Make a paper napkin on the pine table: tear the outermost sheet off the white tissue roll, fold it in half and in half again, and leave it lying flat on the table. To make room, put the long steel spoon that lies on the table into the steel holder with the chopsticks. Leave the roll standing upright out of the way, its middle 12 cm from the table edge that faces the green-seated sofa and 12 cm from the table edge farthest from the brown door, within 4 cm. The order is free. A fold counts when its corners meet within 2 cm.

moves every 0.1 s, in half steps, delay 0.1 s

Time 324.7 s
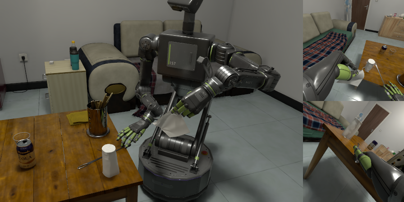C524 R482690526474592472437462432003t556604575i528619618m504624621r482645597l460623585e489659631 L522607465446576535554500584000t515461625i518448626m506455563r490457556l478458551e623586511

Ri495497502
Rm499496502
Ri498497502m500496502
Ri498495502m501495501
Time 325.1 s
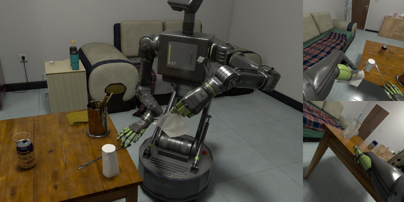C524 R481690526474592472437462432002t556604575i523617619m503624622r482645597l460623585e489659631 L522607465446576535554500584000t515461625i518448626m506455563r490457556l478458551e623586511

Ri498494503m502495501
Ri499500500m502496500
Ri500505498m502499500
Ri501506497m502501500
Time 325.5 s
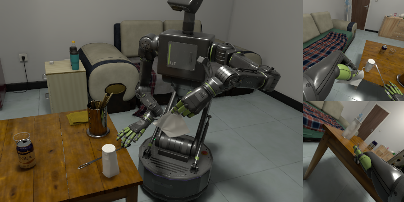C524 R481690526474592471437462432000t556604575i522616620m504621622r482645597l460623585e489659631 L522607465446576535554500584000t515461625i518448626m506455563r490457556l478458551e623586511

Ri502505497m501503500
Ri501500500m500501501
Ri500497502m498500501
Ri499496502m497499502
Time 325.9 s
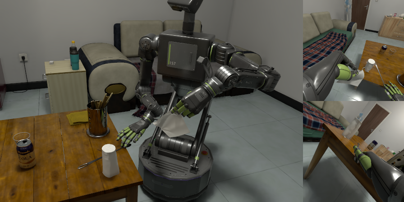C524 R481690526474593472437462432003t556604575i523620618m505625621r482645597l460623585e489659631 L522607465446576535554500584000t515461625i518448626m506455563r490457556l478458551e623586511

Ri499497502m496497502
Ri499496502m496495502
Ri500495503m498496501
Ri500494503m500498500
